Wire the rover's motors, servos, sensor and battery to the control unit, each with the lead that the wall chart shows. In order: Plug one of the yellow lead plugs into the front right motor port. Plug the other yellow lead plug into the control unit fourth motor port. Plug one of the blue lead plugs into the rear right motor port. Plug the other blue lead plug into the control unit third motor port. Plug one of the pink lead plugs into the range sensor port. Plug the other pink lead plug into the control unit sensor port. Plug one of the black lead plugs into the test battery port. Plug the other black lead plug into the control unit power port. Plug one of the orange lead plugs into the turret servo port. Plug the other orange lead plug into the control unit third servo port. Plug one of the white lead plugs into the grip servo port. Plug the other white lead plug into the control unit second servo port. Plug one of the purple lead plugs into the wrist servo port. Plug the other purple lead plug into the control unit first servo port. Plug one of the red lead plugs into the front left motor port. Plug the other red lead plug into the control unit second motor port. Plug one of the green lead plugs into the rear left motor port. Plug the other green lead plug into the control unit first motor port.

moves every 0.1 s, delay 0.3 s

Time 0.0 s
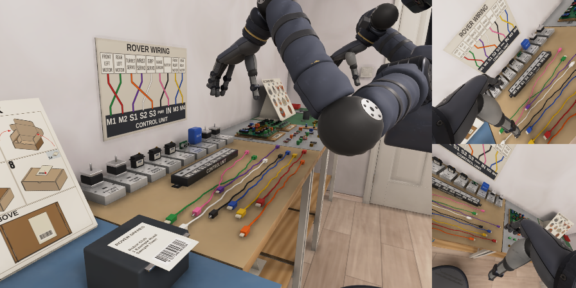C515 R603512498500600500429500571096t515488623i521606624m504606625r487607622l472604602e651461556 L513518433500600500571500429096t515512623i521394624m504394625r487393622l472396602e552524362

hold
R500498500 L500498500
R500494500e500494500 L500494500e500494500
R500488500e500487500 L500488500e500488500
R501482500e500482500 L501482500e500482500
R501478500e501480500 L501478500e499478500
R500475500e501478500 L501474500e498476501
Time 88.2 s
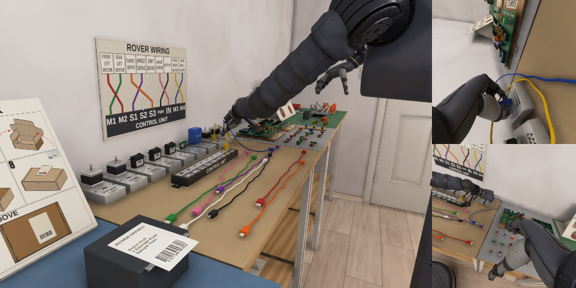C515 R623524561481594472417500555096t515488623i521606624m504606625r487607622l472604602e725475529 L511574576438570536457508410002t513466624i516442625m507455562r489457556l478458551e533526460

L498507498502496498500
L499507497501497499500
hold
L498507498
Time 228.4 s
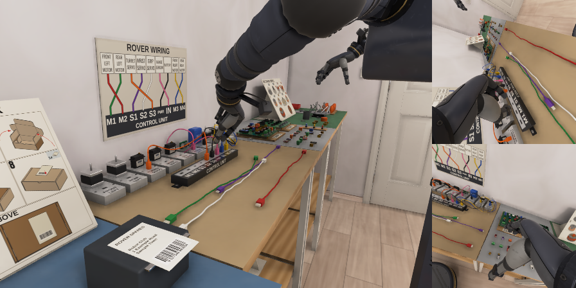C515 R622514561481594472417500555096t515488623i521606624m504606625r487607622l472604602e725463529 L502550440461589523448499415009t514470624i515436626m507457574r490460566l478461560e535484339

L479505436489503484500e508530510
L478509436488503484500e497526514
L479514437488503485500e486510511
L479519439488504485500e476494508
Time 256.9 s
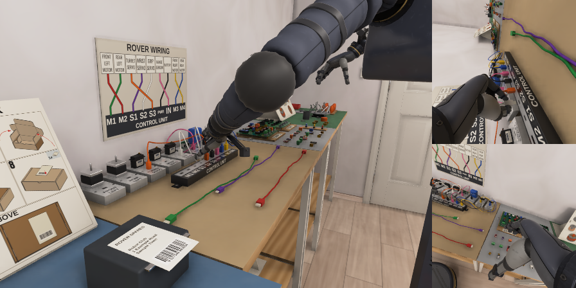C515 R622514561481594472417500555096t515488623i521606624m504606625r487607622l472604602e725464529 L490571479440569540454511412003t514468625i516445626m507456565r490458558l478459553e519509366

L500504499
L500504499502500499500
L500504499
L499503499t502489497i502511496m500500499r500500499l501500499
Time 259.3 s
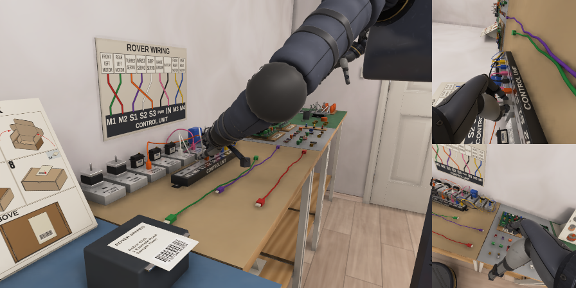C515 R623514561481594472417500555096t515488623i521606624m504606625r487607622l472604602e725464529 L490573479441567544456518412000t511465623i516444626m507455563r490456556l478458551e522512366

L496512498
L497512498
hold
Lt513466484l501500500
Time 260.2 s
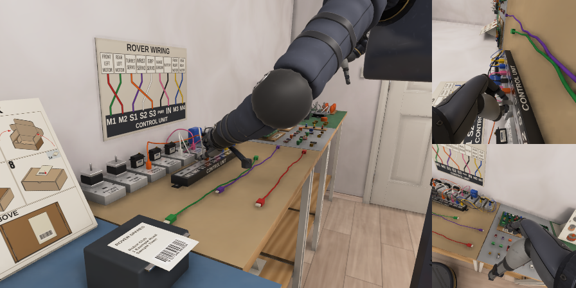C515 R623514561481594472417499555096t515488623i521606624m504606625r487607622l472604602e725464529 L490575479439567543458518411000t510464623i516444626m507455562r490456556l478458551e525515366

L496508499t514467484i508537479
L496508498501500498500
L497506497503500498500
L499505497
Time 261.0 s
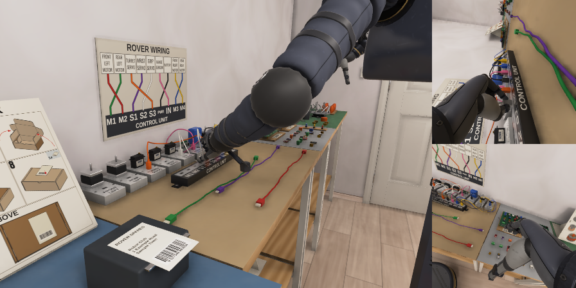C515 R623514561481594472417500555096t515488623i521606624m504606625r487607622l472604602e725464529 L490575478442566547458525413000t512464624i516444626m507455562r490456556l478458551e524514365

L500505500495499501500
L499505501
L498505500
L497505499501500499500t514466484
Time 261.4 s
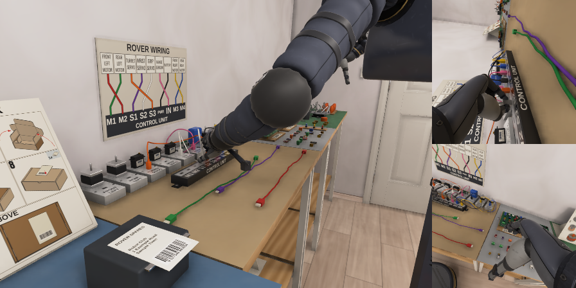C515 R623514561481594472417500555096t515488623i521606624m504606625r487607622l472604602e725464529 L490575478440567544458521412000t512465624i516444626m507455562r490456556l478458551e524514366

L496505499502500498500
L498505498
L499505498
L499507498501499499500
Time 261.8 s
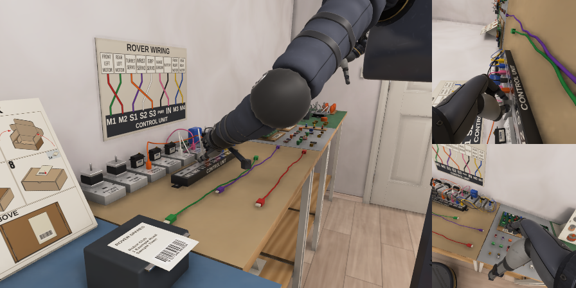C515 R623514561481594472417500555096t515488623i521606624m504606625r487607622l472604602e725464529 L490575478440567544458520412000t513465624i516444626m507455562r490456556l478458551e524514366

L498510497503498498500
L498512496504498498500
L497513496503498498500
hold
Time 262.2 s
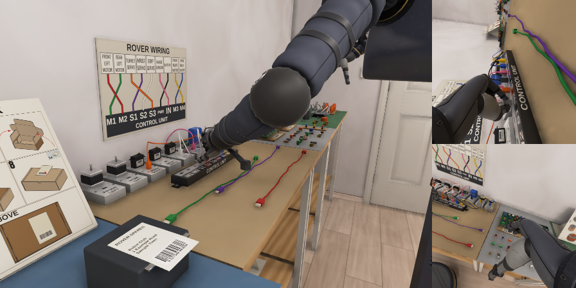C515 R623514561481594472417500555096t515488623i521606624m504606625r487607622l472604602e725464529 L490575478441567546458523412000t513465624i516444626m507455562r490456556l478458551e525515366

L497512497499499498500t507466483i508538478
hold
hold
Lt511469485
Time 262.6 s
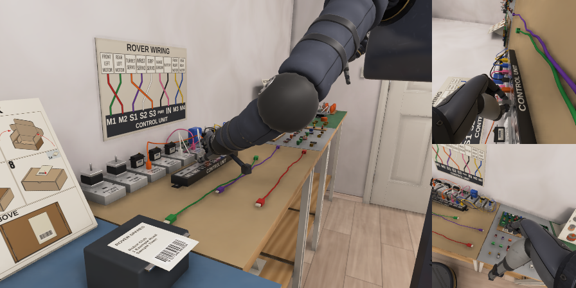C515 R623514561481594472417499555096t515488623i521606624m504606625r487607622l472604602e725464529 L490576478441565548460528413000t512464623i516443627m507455562r490456556l478458551e527516366

L497511497500499499500
L496512497500498498500
L496512497495498500500
L496512498491499502500t514470485
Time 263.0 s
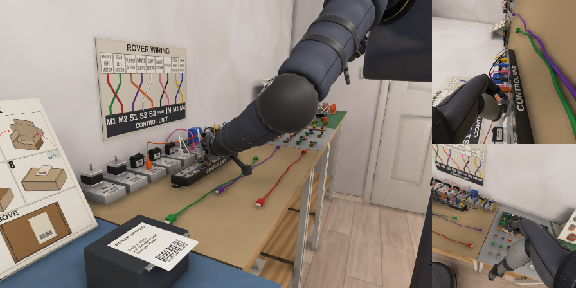C515 R623514561481594472417500555096t515488623i521606624m504606625r487607622l472604602e725464529 L490576478441565548460529413000t508462622i516442627m507455562r490456556l478458551e527517366

L496512498494499501500
L496512497500499498500t512470485
hold
hold
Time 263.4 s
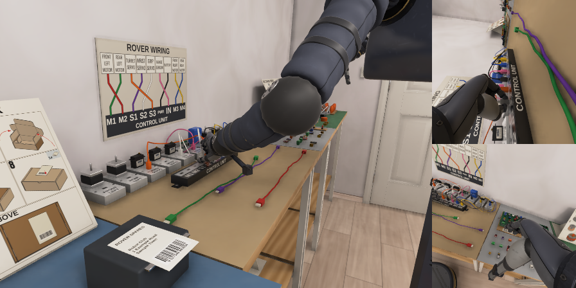C515 R623514561481594472417499555096t515488623i521606624m504606625r487607622l472604602e725464529 L490577478440566545461525411000t507461622i516442627m507455562r490456556l478458551e528517366

hold
hold
hold
hold
hold
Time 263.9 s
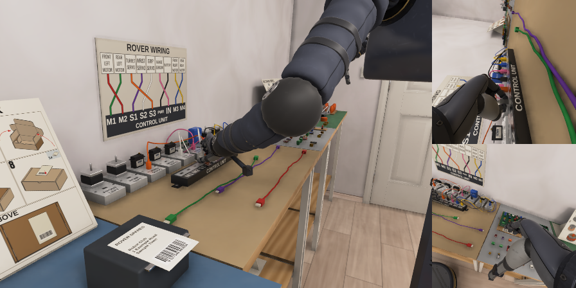C515 R623514561481594472417499555096t515488623i521606624m504606625r487607622l472604602e725464529 L490577478440565547462528412000t506460621i516442627m507455562r490456556l478458551e528518366

Le495498502
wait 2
Le494497502
hold
L496510498t510476490i506534484
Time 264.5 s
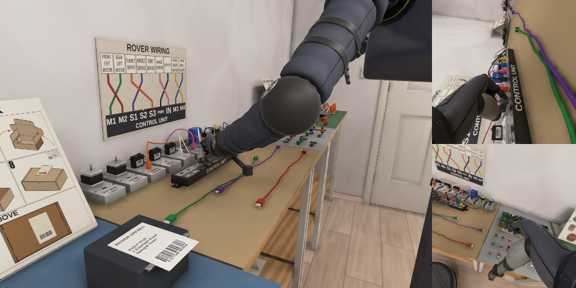C515 R623514561481594472417499555096t515488623i521606624m504606625r487607622l472604602e725464529 L490577478440565547462528412000t506460621i516441627m507455562r490456556l478458551e528517366

L497509500495501501500t504491497i502514495
L498506501492503502500t500501500i500499500e511511503
L499504502491504503500t501502500i500499500e516515504
L500502503491504503500t501503500i500498499e517515505
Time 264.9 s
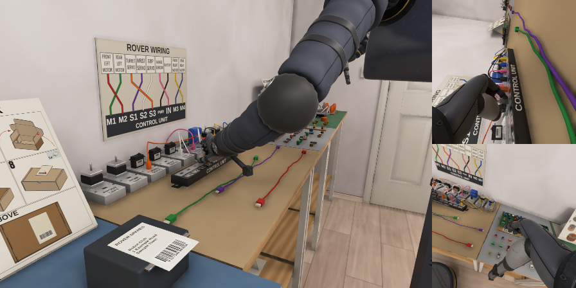C515 R623514561481594472417499555096t515488623i521606624m504606625r487607622l472604602e725464529 L490577478440566546462528412000t505459621i516441627m507455562r490456556l478458551e528517366

L500502502t501503500i500497499
L501501500497501500500t505508502i500493499m500500502r500501502l500501501
L511489494496502501500t508509502m500501507r500503504l501502505
L521474487495502502500t507505502i500496499m500503507r500504505l500502504e530507485
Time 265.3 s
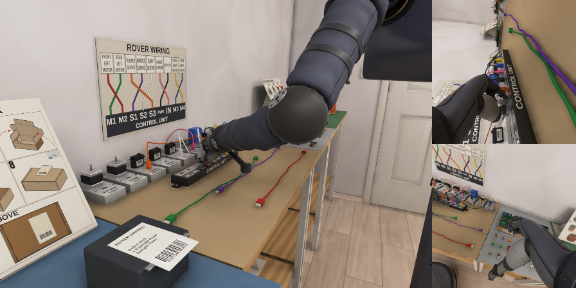C515 R622514560481594472417500555096t515488623i521606624m504606625r487607622l472604602e725464529 L490577478439567542457517411001t505463622i515439627m507455562r490456556l478458551e532521367

L529461480493502503500t504500501i500501499m499500505r500501505l501502504e537505480
L532455476492503504500i500503500m499499504r500500504l500501504
L526458474489510500500t501499500m500499503r500499503
L517465473485519495500r500500502l500500503e451441472
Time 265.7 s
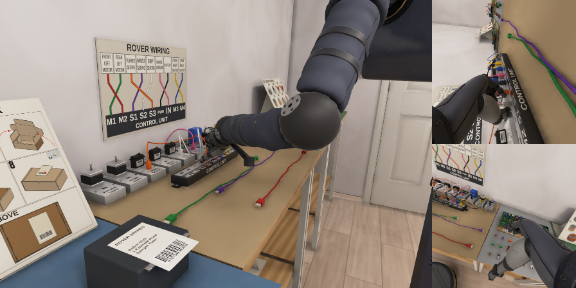C515 R622514561481594472417500555096t515488623i521606624m504606625r487607622l472604602e725464529 L496570475439569539454510412012t513472624i515433625m507457569r490460561l478460555e543523361

L507476476484526491500t501500500m500500502r500500502e437431485
L501486480484528489500e443439500
L497491484485528489500e452453512
L497493486485528489500m500501501e458465520
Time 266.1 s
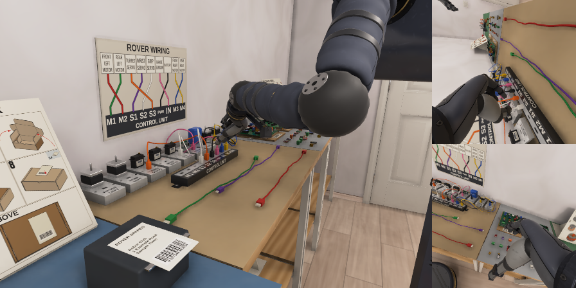C515 R623514561481594472417500555096t515488623i521606624m504606625r487607622l472604602e725464529 L506554463448577538438496422010t514470624i515435626m506456572r490459565l478461559e530504351

L496495487485527491500
L495499487486525493500
L495502487486523495500e477491526
L495504487485522496500e487513525
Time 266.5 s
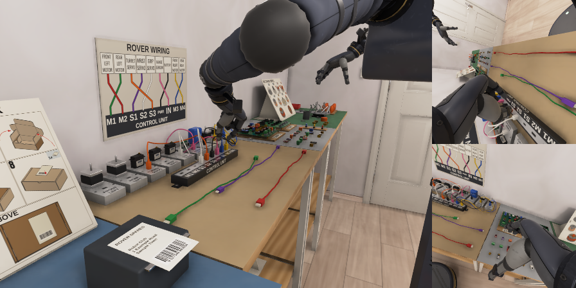C515 R623514561481594472417500555096t515488623i521606624m504606625r487607622l472604602e725464529 L507551456476591535411494454009t515470624i515436626m506456574r490459566l478461560e513488358

L497505487485522497500e492525527
L498509487484524499500e493525530
L499512487482527501500e493524534
L498516487481528502500e494524535
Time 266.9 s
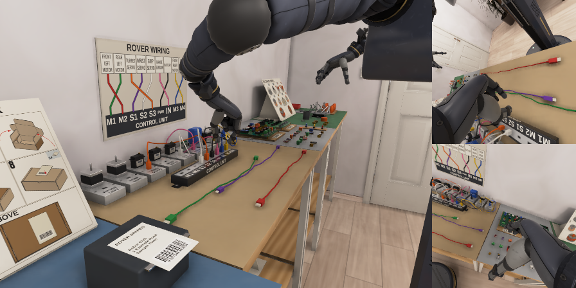C515 R622514561481594472417500555096t515488623i521606624m504606625r487607622l472604602e725464529 L506552451491597523402494484009t515470624i515436626m506457574r490459566l478461560e506487366

L499520487482527502500e494518534
L499526489485522501500e494510529
L500532491488517501500e495506524
L500532495493510501500e497505517
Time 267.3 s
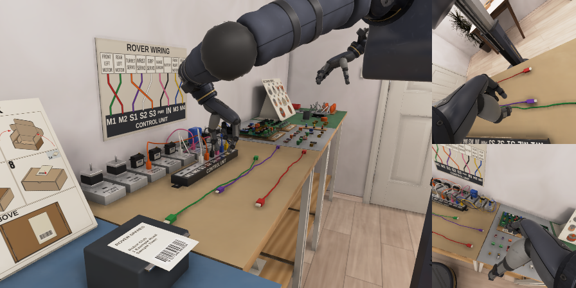C515 R622514561481594472417500555096t515488623i521606624m504606625r487607622l472604602e725464529 L505557444495600501403495523009t515470624i515436626m506457574r490459566l478461560e504497379

L500526498e500505510
L500515499
hold
hold
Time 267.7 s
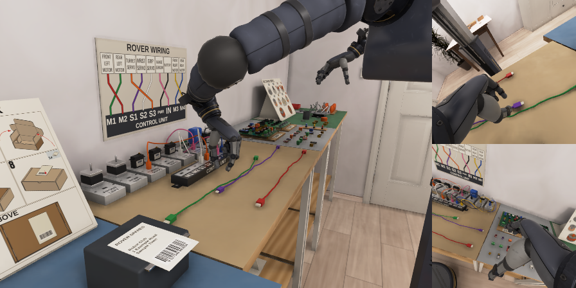C515 R622514561481594472417500555096t515488623i521606624m504606625r487607622l472604602e725464529 L505571440492598485412500548009t515470624i515436626m506457574r490459566l478461560e502501390

hold
L500500501
Le494491503
Le490484505
